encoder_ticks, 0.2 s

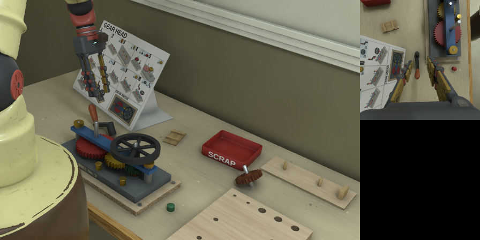R joints -29 38 28 69 -18 59 -42, 614 247 166, -5 -33 -94, -99 12 1, 42. Torso joints 382. Base. Camera -412 -665 823, 76 44 -48, 54 -84 8
1713,2479,2364,2835,1844,2715,1565,42,382,0,0,2048

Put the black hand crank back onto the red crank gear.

1694,2565,2346,2764,1829,2737,1591,42,382,0,0,2048
